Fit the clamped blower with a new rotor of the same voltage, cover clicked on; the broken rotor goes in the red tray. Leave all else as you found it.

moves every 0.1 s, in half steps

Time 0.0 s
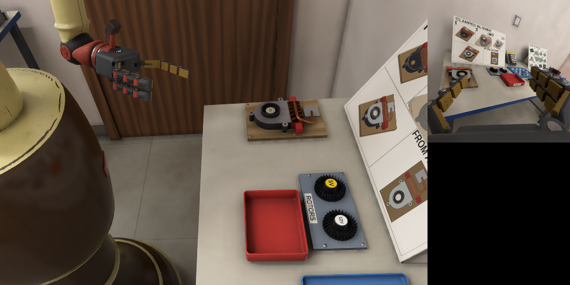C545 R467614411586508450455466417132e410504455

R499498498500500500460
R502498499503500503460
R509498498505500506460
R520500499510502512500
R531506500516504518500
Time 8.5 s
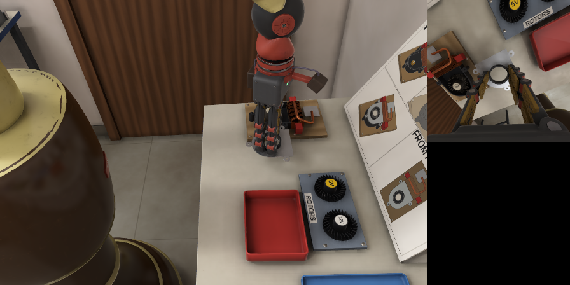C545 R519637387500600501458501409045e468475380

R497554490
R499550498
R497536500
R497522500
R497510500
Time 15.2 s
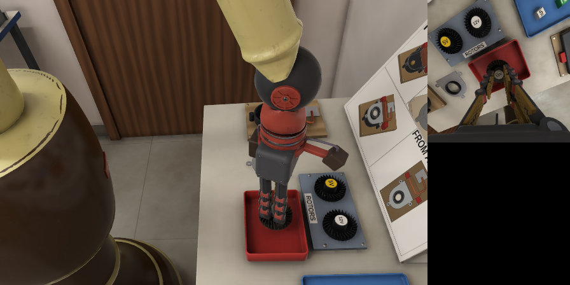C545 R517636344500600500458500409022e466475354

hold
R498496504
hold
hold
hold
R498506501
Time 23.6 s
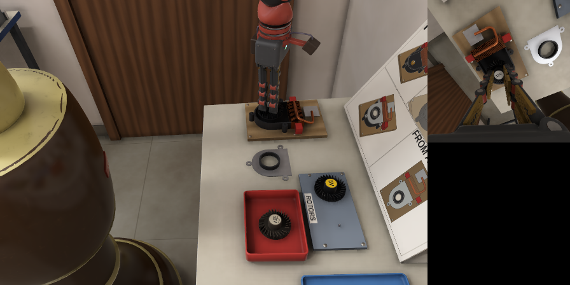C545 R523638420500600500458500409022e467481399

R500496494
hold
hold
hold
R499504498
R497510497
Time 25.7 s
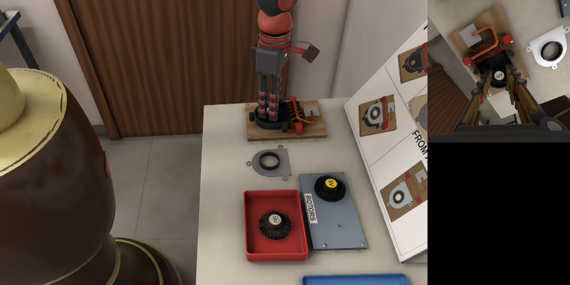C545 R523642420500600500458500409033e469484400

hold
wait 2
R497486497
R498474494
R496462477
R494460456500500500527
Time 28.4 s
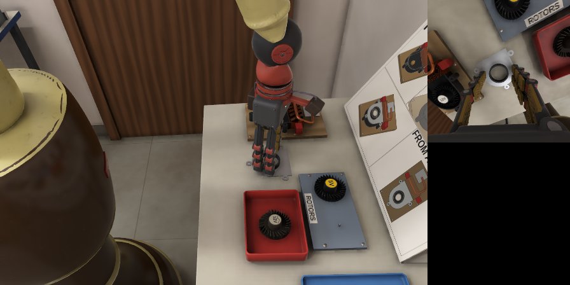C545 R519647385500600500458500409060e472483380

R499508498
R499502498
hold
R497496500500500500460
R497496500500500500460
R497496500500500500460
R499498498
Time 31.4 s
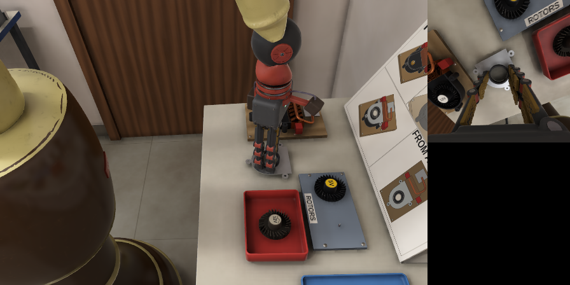C545 R519647385500600500458500409045e471482380

R500426518
R504438551
R509462584
R513486605
R515494608
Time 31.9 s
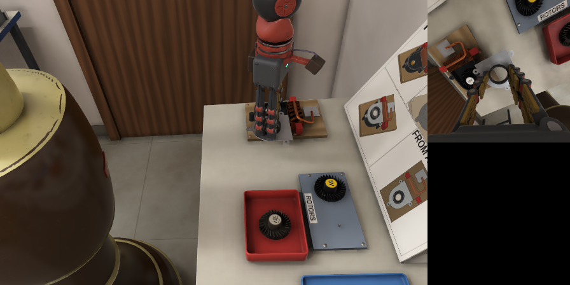C545 R521634401500600499458499409045e465476388

R510502599
R509504584
R504514554
R502520524
R498516504502502499500
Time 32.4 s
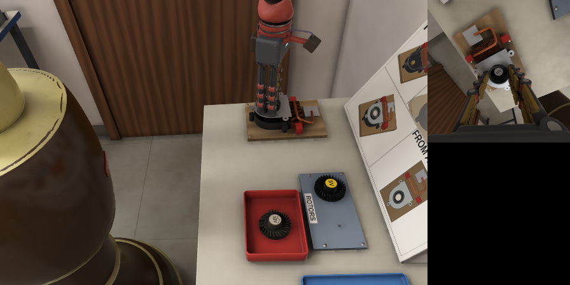C545 R523636419500600499458499409045e466481399

R499504498502502499500
hold
hold
R499504498
R499512498500498500500
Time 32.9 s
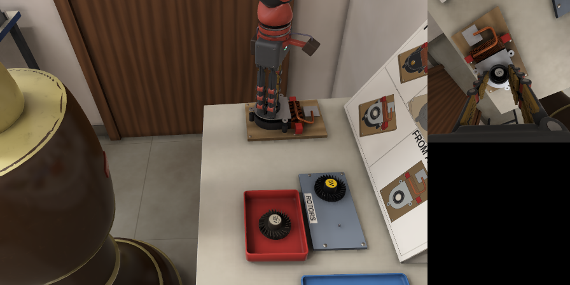C545 R523638420500600500457500410045e467482399

R497518497
R497516497
R497518500
R499522498
R499530498
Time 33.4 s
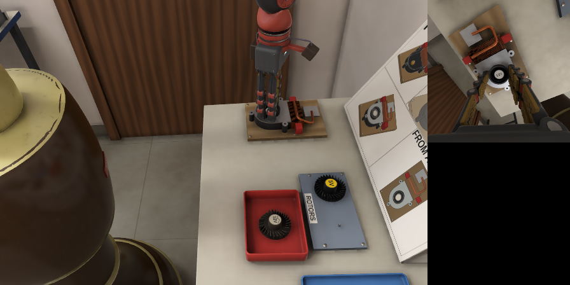C545 R523641420500600500458500409045e468484400

R497532500
R497524500
R497514500
R497502500
R497494500
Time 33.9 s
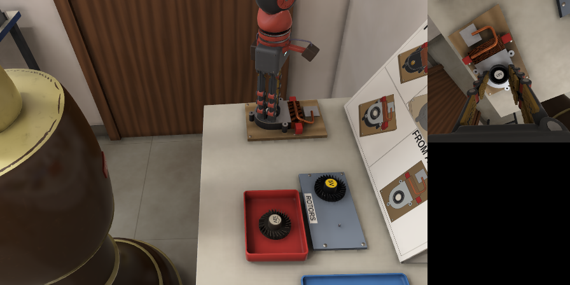C545 R523641420500600500458500409045e468484400

R497492500
hold
hold
R497492500500500500512
hold
hold
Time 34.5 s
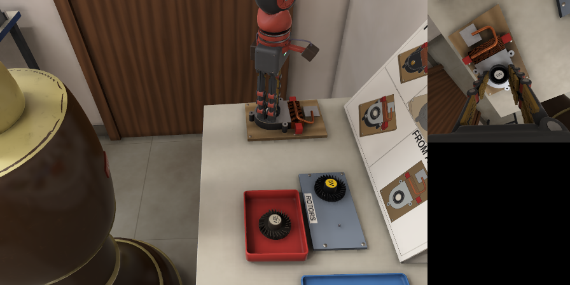C545 R523641420501600500458500409045e468483399

hold
hold
hold
hold
hold
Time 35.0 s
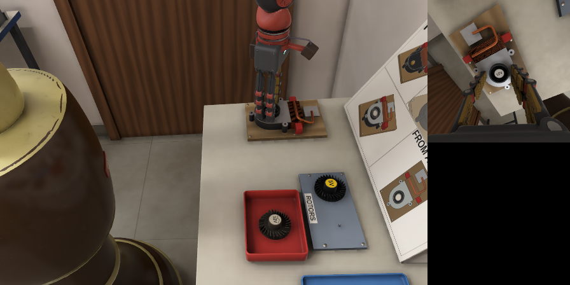C545 R522640420500600500458500409057e467483400

R500488497
R499474498
R497452497502500499540
R490432495502500496540
R489428493505500488540
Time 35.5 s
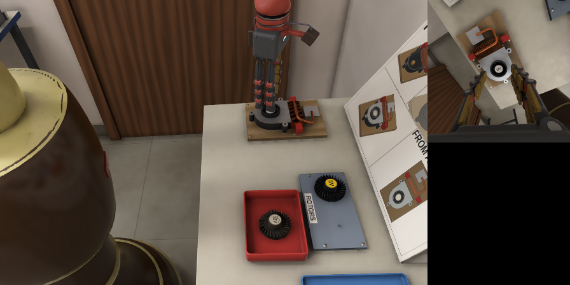C545 R522630419503600501458502409057e463477398

R489444493508500475540
R489458493511500467540
R486458496511500464540
R485452495513500463540
R484450493514500464540
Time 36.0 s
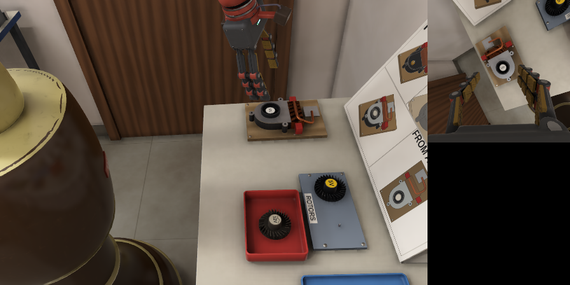C545 R519618419532594512462524411092e448463392

R484450490514500464540
R484450490511500464536
R485452492511500464500
R486454493511500467500
R488462495511500472500
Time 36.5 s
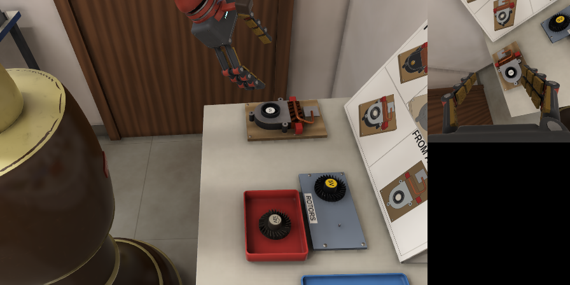C545 R515606417559578522473545415107e435457387

R490470495507500481500
R493482495504500489500
hold
hold
hold
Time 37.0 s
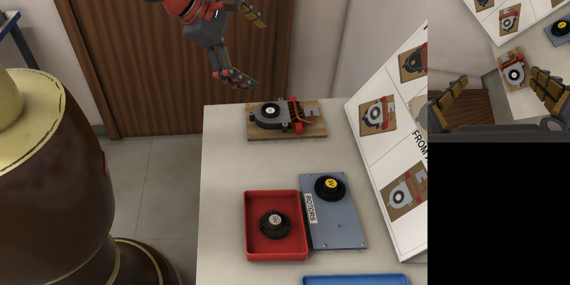C545 R514603417564573524476548416132e432456386

hold
hold
hold
hold
hold
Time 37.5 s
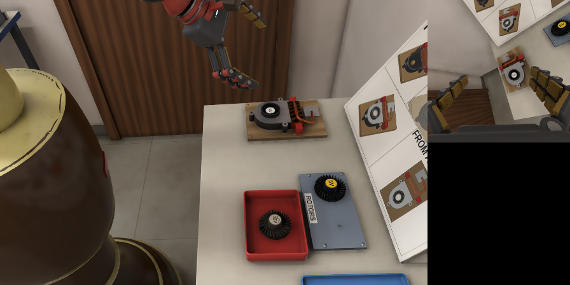C545 R514603417564573524476548416132e432456386

hold
hold
hold
hold
hold
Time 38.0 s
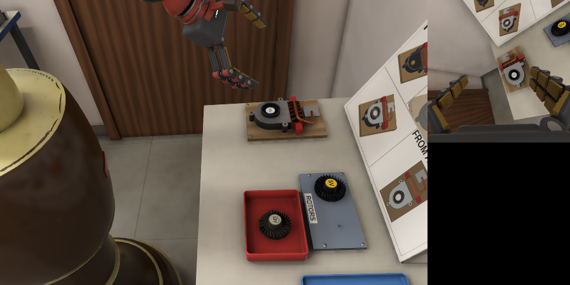C545 R514603417564573524476548416132e432456386

done
